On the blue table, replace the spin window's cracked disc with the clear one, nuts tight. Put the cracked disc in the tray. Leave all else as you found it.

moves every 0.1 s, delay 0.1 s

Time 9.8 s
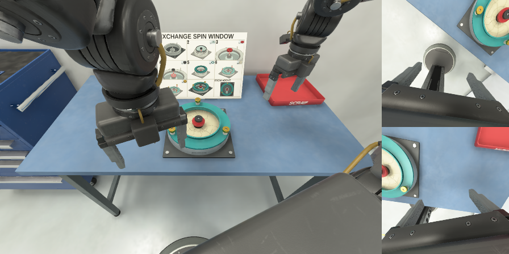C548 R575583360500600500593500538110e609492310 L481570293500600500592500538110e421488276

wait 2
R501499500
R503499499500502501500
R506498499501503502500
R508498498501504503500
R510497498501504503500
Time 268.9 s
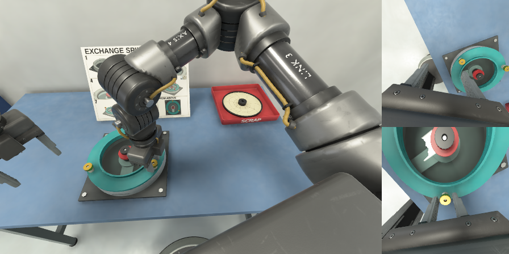C548 R471614312500600500530500595032e520522340 L411586294500600500551500586080e376491248

R500500500500496500500
R500500500500477500500e499494497
R500500500500455500500
R501500500500443500500
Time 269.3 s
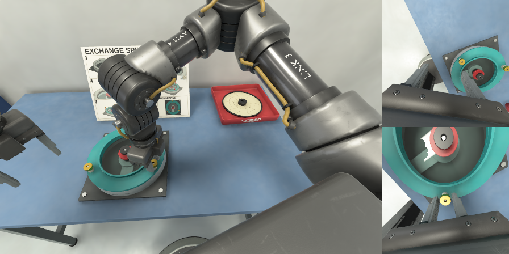C548 R470614312500600500511500599032e519520339 L411586294500600500551500586080e376491248

R501500499500440500500
R500500500500441500500e498491495
R500500500500440500500
R500499500500440500500
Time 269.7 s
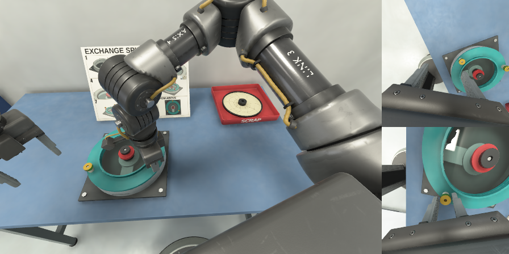C548 R471614312500600500434500575032e519517338 L411586294500600500551500586080e376491248

R500500500500440500500
R500500500500440500500e498491495
R500500500500440500500
R500499500500439500500
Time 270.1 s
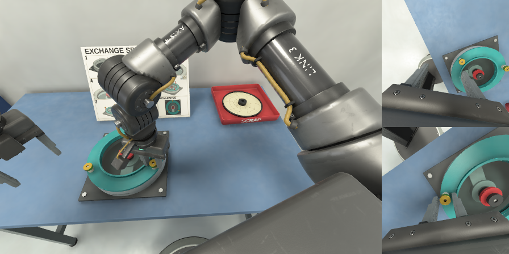C548 R471614312501600500400501502032e518514336 L411586294500600500551500586080e376491248

R500500499500439500500
R500500500500440501500e499491495
R501500500500441501500
R501499500500441500500
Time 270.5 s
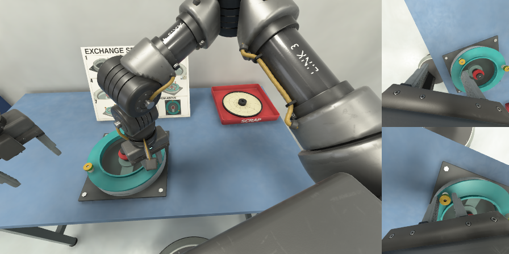C548 R470614312500600500433500426032e518511334 L411586294500600500551500586080e376491248

R500500500500440500500
R499500500500439500500e498492494
R500500500500440500500
R501499500500441500500
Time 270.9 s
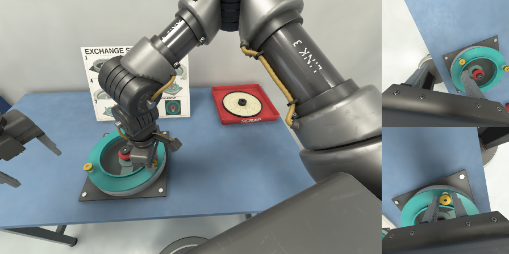C548 R470614312500600500510500400032e517509332 L411586294500600500551500586080e376492248

R500499500500440500500e499492495
R500500500500440500500
R500500500500444500500
R500500500500464500500
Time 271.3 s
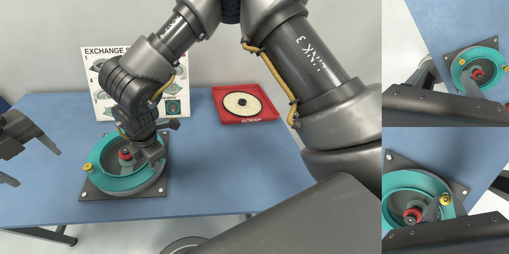C548 R470614312500600500580500440032e516506330 L411586294500600500551500586080e376491248

R500500500500485500500
hold
R500500500500500500468
hold
